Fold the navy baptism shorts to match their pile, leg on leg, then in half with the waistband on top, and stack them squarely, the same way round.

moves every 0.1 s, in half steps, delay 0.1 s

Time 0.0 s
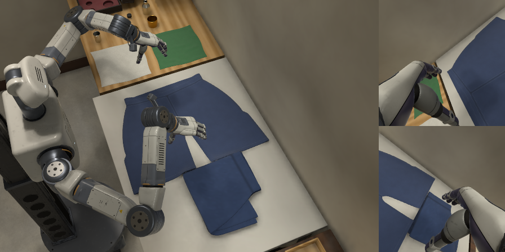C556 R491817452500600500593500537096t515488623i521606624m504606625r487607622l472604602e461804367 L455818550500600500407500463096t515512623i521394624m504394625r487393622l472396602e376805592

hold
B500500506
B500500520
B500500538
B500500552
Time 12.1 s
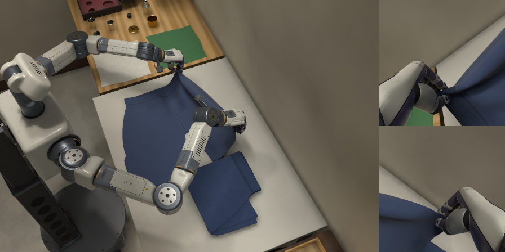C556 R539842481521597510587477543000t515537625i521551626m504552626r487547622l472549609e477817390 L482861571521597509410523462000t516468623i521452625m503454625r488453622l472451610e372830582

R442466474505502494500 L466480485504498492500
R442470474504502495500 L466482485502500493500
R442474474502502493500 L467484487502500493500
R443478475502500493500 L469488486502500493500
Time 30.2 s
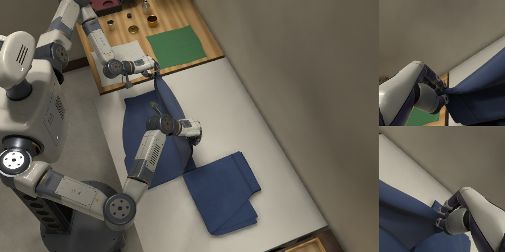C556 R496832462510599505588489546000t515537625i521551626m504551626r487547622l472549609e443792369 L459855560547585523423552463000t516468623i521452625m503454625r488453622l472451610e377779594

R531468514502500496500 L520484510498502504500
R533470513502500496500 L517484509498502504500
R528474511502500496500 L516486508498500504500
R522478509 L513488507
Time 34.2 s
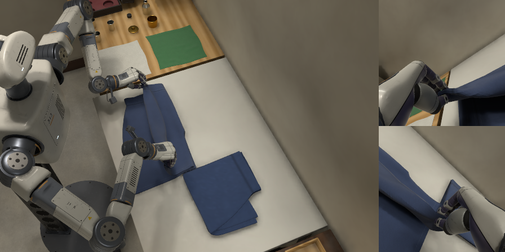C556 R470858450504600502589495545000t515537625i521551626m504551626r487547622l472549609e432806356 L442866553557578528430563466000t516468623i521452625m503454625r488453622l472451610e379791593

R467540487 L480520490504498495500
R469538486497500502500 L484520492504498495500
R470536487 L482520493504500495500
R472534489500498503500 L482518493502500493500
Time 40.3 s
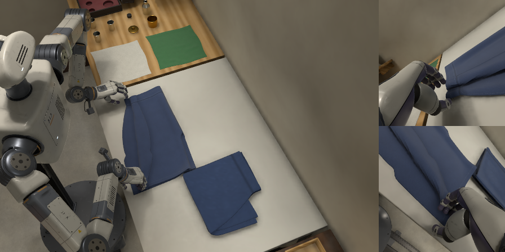C556 R434881435481598489584521550034t515522624i521571625m504571626r487571622l472574609e419815345 L415877542543587522422548460034t515478625i521429626m504429625r488429621l472427610e376802590

hold
hold
R500490500e501490502 L500490500e506488501
R500472500e501474502 L500474500e506470501
R500456500e501460502 L500458500e503456500
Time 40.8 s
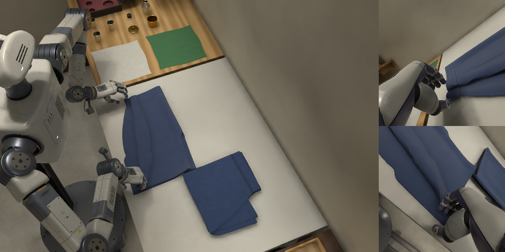C556 R434880435481598489584522550034t515522624i521571625m504571626r487571622l472574609e419814345 L415876542543588522422548460034t515478625i521429626m504429625r488429621l472427610e376801590

R500450500e500454500 L500448500e500450503
R500450500e503454500 L500448500e500450503
R500456500e501458502 L500458500e500456500
R500472500e498466501 L500474500e500468497
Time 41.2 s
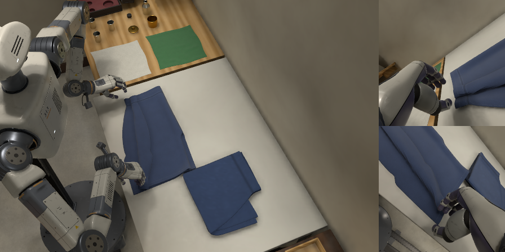C556 R434870435482598489584521550034t515522624i521571625m504571626r487571622l472574609e419805345 L415866542543588522422548460034t515478625i521429626m504429625r488429621l472427610e376792590

L500490500
hold
hold
hold
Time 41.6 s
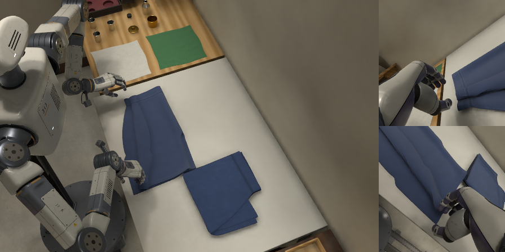C556 R434868435481598489584522550034t515522624i521571625m504571626r487571622l472574609e418801345 L415864542543588522422548460034t515478625i521429626m504429625r488429621l472427610e377788590

hold
R507498515500502503500t500495500i500505500m500505500r500505500l501505500 L506498495496502508500t500503500i500497500m500496500r500496500l500496500
R511498531499504506500t500483500i500517500m500516500r501513500l501516500 L511498492493504513500t500515500i500485500m500485500r500486501l500484500
R518498544498504507500t500481500i500519500m500517500r501514501l501516499 L519498488492506519500t500519500i500481500m500483500r500485501l500482499
R519498548498504507500i500513500m500513500r500514500 L520500487490506523500t500515499m500486499r500486500
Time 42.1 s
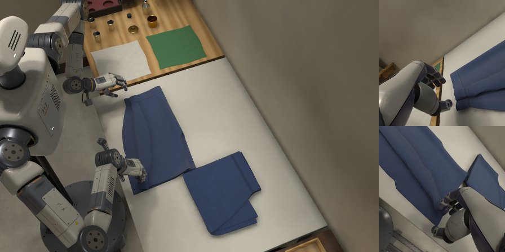C556 R435867438480597489584523548046t515516624i521578626m504578626r487577622l472581610e421802348 L416863541539590519419544460044t515482625i521423626m504423626r488423622l472420610e377786591

R521498554499504508500l500504499 L522500486487506525500l501495498
R520498555497504510500 L522500483486506528500m500497500l500498499
R521498557497504510500 L525502483486508528500
R521500557497506510500 L527502482485508529500r500499500
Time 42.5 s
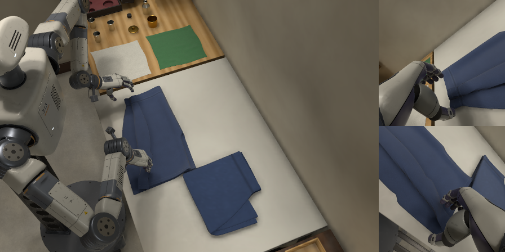C556 R439867448473596488584529546073t515503624i521591626m504590626r487591622l473592608e427804359 L420864537524597510412526461072t515497624i521409626m504409625r488410622l473408608e378780592

R521500554498506511500 L528504484484508532500l500501501
R520500553498506511500 L528504484484510532500
R520500550498506511500 L528506484484510532500l501500500
R518500547498506511500 L527508487484508532500l500499500
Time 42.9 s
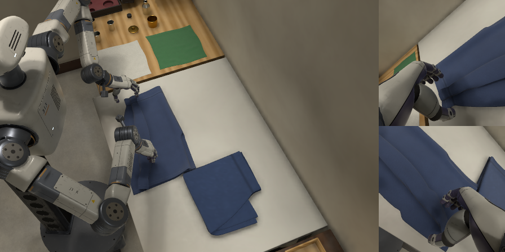C556 R443867459465593488583536542073t515502624i521591626m504590626r487591622l473593608e433805371 L425865533502600499406502465073t515497624i521409626m504409625r488409622l472408608e379774593

R516500543497506510500 L527508487484508532500
R515502539497504510500 L527510487486508531500
R513512533499504508500 L526516488487508530500
R512524529499502506500 L526522488488506527500
